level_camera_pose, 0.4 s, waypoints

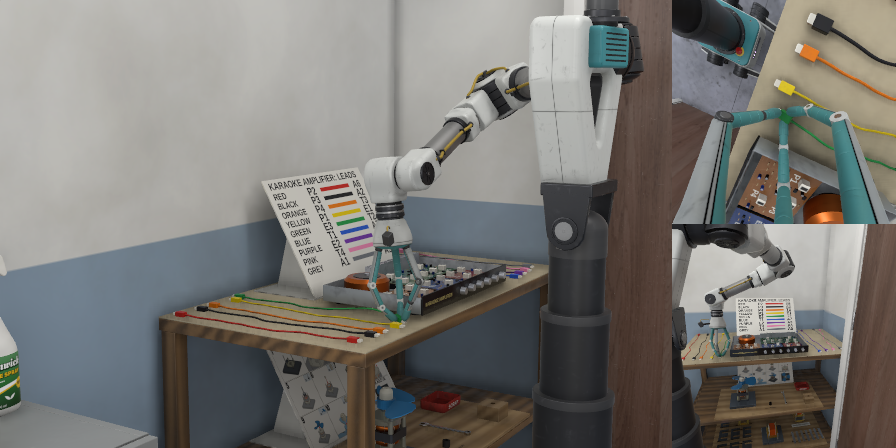R 130 490 2007, 9 99 -7, -78 11 62, 11, tips 0 -12 198, 11 5 199, -11 5 199. Base. Camera 1345, 0 15 99, 100 0 0
R532623752509599493422511562011t500500500i500500500m500500500 B500500500

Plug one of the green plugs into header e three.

R532618752509599493422511562000t500514495i481491492m520490491
